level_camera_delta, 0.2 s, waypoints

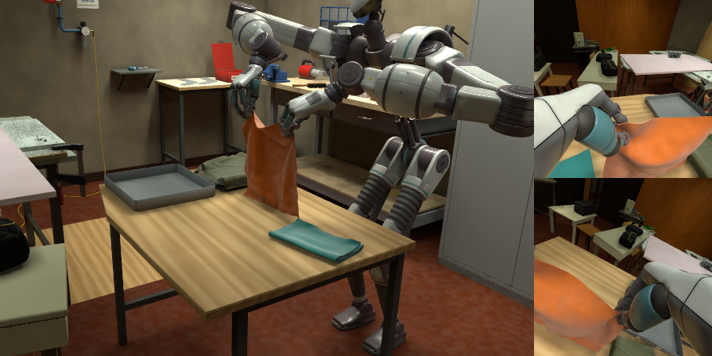R -59 339 1774, 9 99 -10, -81 1 -59, 0, tips 19 51 153, 31 61 155, 5 63 156. L 80 349 1566, -32 81 48, 83 -1 57, 0, tips 23 -54 151, 32 -71 155, 7 -64 152. Base. Camera 1372, 1 31 95, 100 -3 0

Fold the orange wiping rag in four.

R485526489501500498500t506532486i497478490m502487493 L485526490501500499500t502477489i497521490m500505498 B500500500
